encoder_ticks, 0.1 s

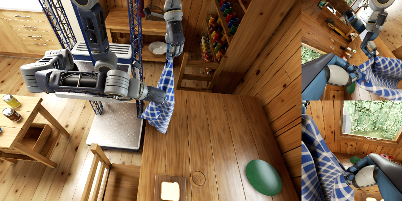R joints -18 61 86 67 -37 51 22, 460 453 612, -60 22 -77, 34 94 0, 0, tips 12 31 105, 18 43 106, 3 42 107, -11 39 103. L joints 97 -6 16 94 -145 -74 114, 367 474 736, 0 0 -100, -94 -34 0, 0, tips 19 -35 104, 18 -44 106, 4 -35 103, -10 -39 103. Torso joints 717. Camera 866 434 1116, -59 -3 -81, -9 100 2
1847,2743,3030,2816,1627,2624,2303,0,12,31,105,18,43,106,3,42,107,-11,39,103,3155,1980,2231,3120,401,1202,3349,0,19,-35,104,18,-44,106,4,-35,103,-10,-39,103,717

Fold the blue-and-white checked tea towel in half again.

1847,2743,3030,2816,1627,2624,2303,0,14,41,99,17,45,104,3,51,105,-12,56,105,3155,1980,2231,3120,400,1202,3348,0,19,-72,77,14,-14,88,5,-27,97,-10,-39,102,717
